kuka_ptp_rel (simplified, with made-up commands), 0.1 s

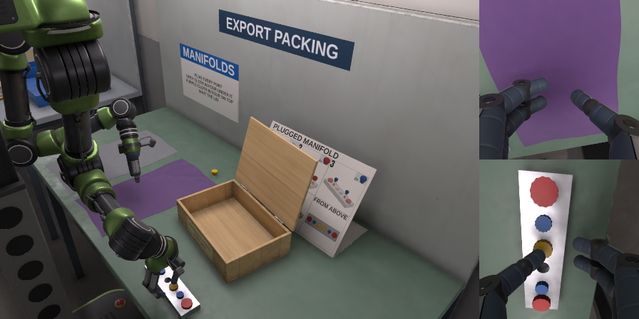R joints 95 -33 129 40 -101 85, 138 -382 52, 0 0 -100, -99 -12 0, 31, tips 0 -25 145, 12 23 147, -12 24 147. L joints -22 -18 128 41 -104 105, 295 59 106, 0 0 -100, -34 -94 0, 25, tips 0 22 146, 12 -20 146, -12 -21 146. Torso joints 693. Base. Camera -158 -1000 871, 56 63 -54, 75 -66 1

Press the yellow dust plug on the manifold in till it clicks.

R: PTP_REL {A1 0.51, A2 0.14, A3 -0.80, A4 -0.13, A5 0.17, A6 -0.82}
R: GRIP(30.9)
L: GRIP(25.2)
